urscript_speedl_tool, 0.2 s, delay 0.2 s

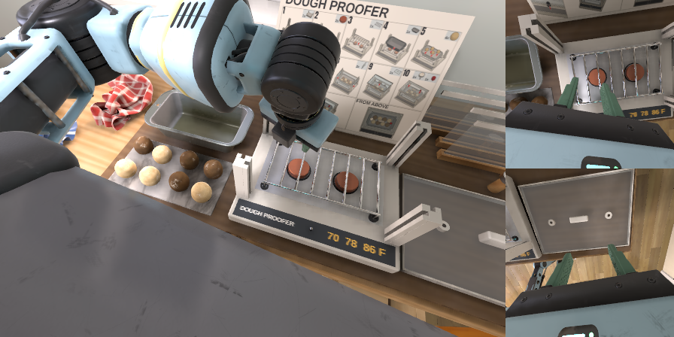R 510 290 65, 2 100 10, 97 0 -23, 66. L 84 344 295, 16 93 34, 78 10 -62, 42. Base. Head 24 57. Camera 503, 0 84 55, 100 0 0

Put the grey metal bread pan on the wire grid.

speedl(in_tool([0.000, 0.000, 0.000, 0.00, 0.00, 0.00]), a=5) # right
rq_move(103) # right
speedl(in_tool([-0.087, -0.120, -0.016, -0.06, 0.07, 0.67]), a=5) # left
rq_move(158) # left
set_base([0.000, 0.000, 0.00])
set_head([0.00, 0.00])
